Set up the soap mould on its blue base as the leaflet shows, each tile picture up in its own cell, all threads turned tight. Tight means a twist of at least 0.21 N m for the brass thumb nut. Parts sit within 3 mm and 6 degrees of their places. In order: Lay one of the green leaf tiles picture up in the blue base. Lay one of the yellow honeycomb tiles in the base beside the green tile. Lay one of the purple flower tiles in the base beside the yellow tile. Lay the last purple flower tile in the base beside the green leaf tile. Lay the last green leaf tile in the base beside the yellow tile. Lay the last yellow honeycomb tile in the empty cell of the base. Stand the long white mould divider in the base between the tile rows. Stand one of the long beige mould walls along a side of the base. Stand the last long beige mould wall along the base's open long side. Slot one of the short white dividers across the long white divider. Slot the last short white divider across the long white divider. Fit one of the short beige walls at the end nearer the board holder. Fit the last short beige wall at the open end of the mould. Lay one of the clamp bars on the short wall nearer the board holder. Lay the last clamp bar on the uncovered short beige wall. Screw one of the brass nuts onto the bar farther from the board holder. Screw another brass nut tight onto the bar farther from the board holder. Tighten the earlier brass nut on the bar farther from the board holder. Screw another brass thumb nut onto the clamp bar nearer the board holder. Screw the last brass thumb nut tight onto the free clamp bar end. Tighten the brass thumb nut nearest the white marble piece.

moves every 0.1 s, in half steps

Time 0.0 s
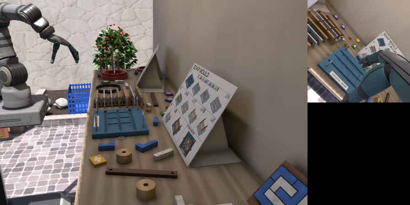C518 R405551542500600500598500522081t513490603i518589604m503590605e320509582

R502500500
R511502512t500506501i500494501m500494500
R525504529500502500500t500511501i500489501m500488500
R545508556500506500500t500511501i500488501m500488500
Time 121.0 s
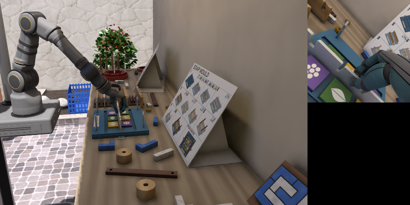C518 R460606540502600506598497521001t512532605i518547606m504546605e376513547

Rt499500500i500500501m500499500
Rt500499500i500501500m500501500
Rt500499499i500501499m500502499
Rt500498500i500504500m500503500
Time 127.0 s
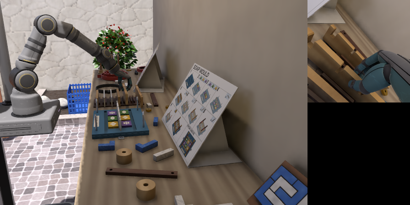C518 R460602618500600500598500518008t513528605i518549605m503549605e377516574

R507430466
R513452436
R518480406
R522496387
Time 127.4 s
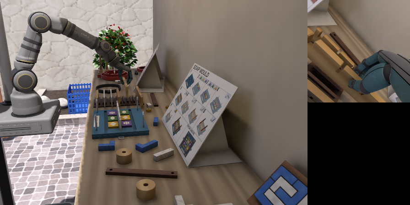C518 R462593609500600500598500518008t513528605i518549605m503549605e374513567

R523506378
R524510374
R524508374498502500500
R523508372
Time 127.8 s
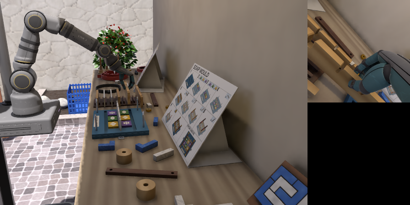C518 R466594588500600500598500518008t513528605i518549605m503549605e373512561

R524508374
R524510374
R524510374
R524508374
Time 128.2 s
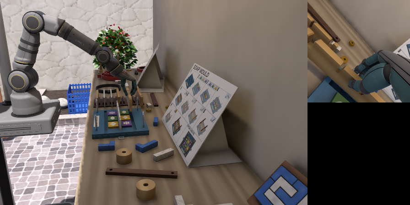C518 R470596566500600500599500517008t513528605i518549605m503549605e375513555

R523506380
R521508389
R518506412
R513504436
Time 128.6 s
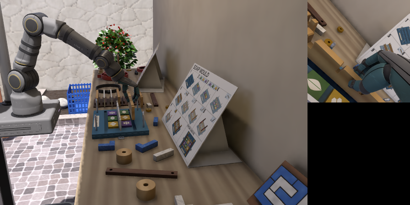C518 R474597547500600500599500517008t513528605i518549605m503549605e379515548

R507502466
hold
R501500496
hold
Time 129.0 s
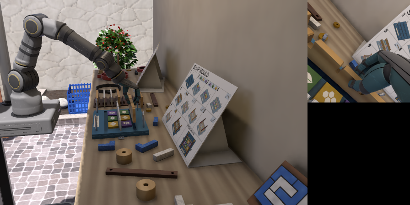C518 R475597542500600500598500517008t513528605i518549605m503549605e380515546

hold
R502512500504498499500
R502526502506498499500
R502536500506498499500
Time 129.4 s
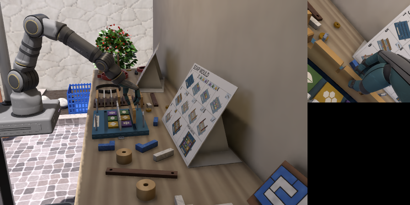C518 R475599542500600501598499518008t513528605i518549605m503549605e381516545

R500532502504498499500
R500522500
hold
hold
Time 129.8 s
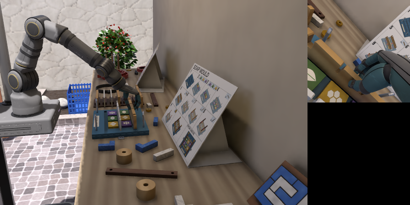C518 R475604543501600503598499519008t513528605i518549605m503549605e383517542

hold
hold
hold
R500500500500500502500
hold
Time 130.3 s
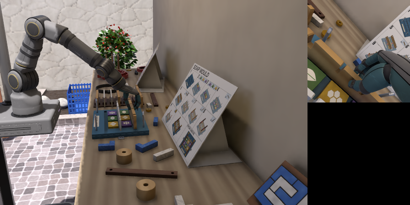C518 R475604543501600503598499519008t513528605i518549605m503549605e383517543

R500502500
R500506500500500502500
R500508500
R502510500
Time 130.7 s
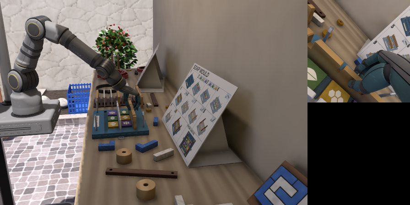C518 R475605543499600503598500519008t513528605i518549605m503549605e384518542

R502510500
R500510500
R500510500
hold
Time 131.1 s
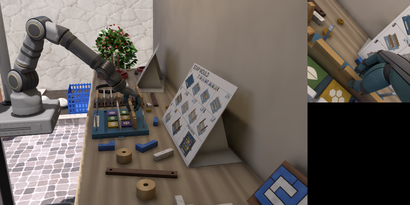C518 R475606543499600503598500519008t513528605i518549605m503549605e384518542

R502498500
hold
hold
hold
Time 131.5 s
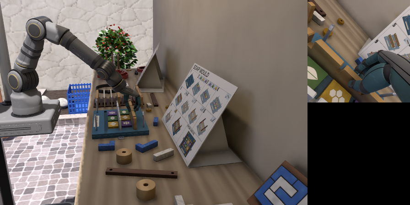C518 R475606543499600503598500519008t513528605i518549605m503549605e384518542

R500498500
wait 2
R498500500498500500500
R498502500
R500504500
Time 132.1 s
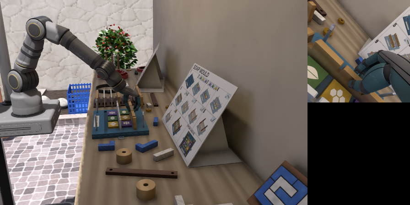C518 R475606543499600502598500519008t513528605i518549605m503549605e384518542

R500504500
R502504500
R500502500
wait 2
Rt499501500i499500500m500500501
Rt499500500i500499500m500499500
Rt500499500i500501500m500501500
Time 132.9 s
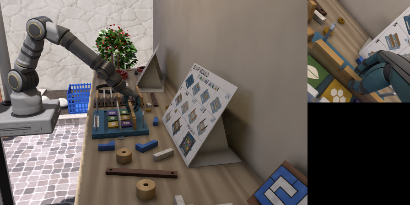C518 R475607543499600502598500519010t513527605i518549606m503549606e384518542

Rt500499500i501501500m500502500
Rt500498500i500503500m500503500
Rt500497500i500503500m500503500
Rt500496500i500505500m500504500
Rt500498500i500504500
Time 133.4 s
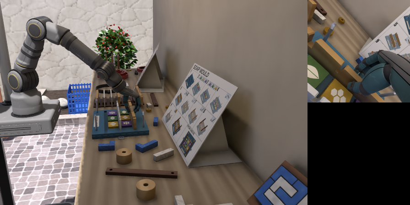C518 R475607543499600502598500519016t513524605i518553606m503553605e385518542

Rm500503500
Ri499501500
hold
hold
R500488500
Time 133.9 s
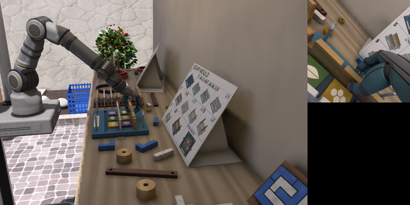C518 R475607543499600502598500519020t513523605i518556606m503556605e385518542

R500468502
R501442516
R503422540
R505424571
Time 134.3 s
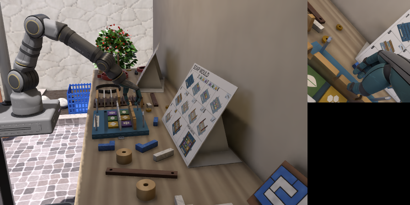C518 R475597547499600502598500519020t513523605i518556606m503556605e381516545

R507442599498502500500
R507468617
R508490629
R508500631
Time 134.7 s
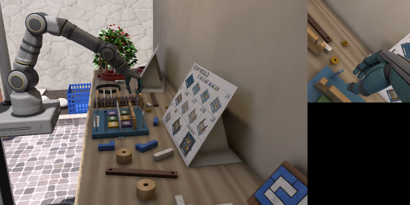C518 R476591567499600501598501518020t513523605i518556606m503556605e379514553

R508504633
R508504633
R508506633
R506506632498500498500
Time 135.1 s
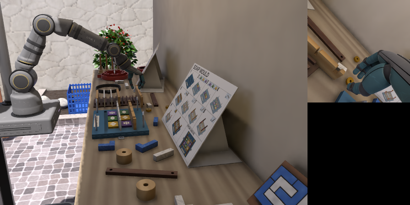C518 R477592590499600501598501518020t513523605i518556606m503556605e382516562

R506506632
R508504629
R508504623500502500500
R506504605
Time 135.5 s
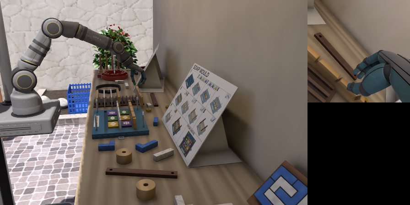C518 R478593612499600500598501518020t513523605i518556606m503556605e385520572

R503502581
R503502551
R501500524
hold
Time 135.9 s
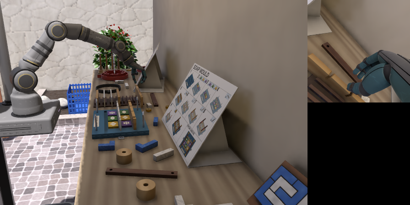C518 R478594621499600500598501517020t513523605i518556606m503556605e387523578

hold
hold
R502516498t500499500i500501500
R502534498500498498500
R502556498
